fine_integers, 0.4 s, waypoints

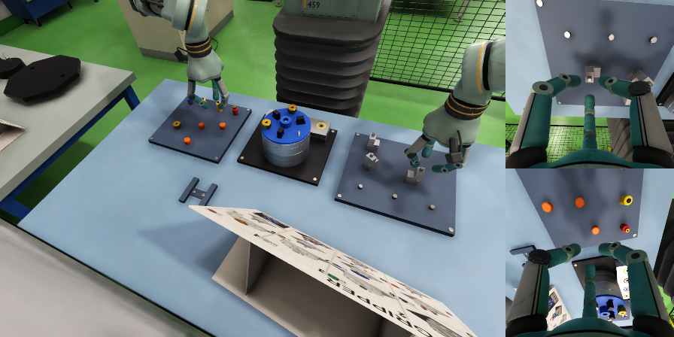R 452 -219 121, 0 0 -100, -73 68 0, 32, tips 0 -24 146, 21 12 146, -21 13 146. L 451 333 84, 0 0 -100, 54 -84 0, 31, tips 0 24 146, 21 -12 146, -20 -12 146. Base. Camera 937 171 590, -52 -32 -79, -41 91 -10
45216,-21867,12121,12528,-28803,-17,3245,0,-2424,14605,2111,1181,14647,-2070,1261,14639,45125,33313,8353,30097,8841,-4,3149,0,2384,14615,2073,-1191,14609,-2026,-1187,14617,0,0,0

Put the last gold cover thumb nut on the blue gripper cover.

48149,-36419,9109,18559,-25403,53,3226,0,-2435,14604,2117,1193,14642,-2043,1274,14650,45130,33282,8359,30097,8838,-6,3161,0,2393,14614,1995,-1154,14607,-2034,-1201,14613,-4,-3,-1
